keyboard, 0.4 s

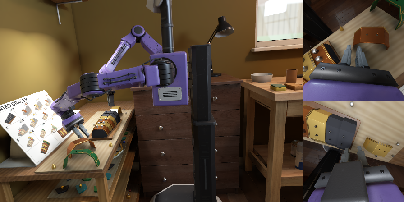R -285 313 1293, 0 100 0, -45 0 89, 26. L -363 386 960, 63 67 -39, -70 28 -65, 18. Base. Camera 444, -2 24 97, 100 8 0

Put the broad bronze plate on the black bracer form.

L> a1 r23 s6 i2 e6 j2
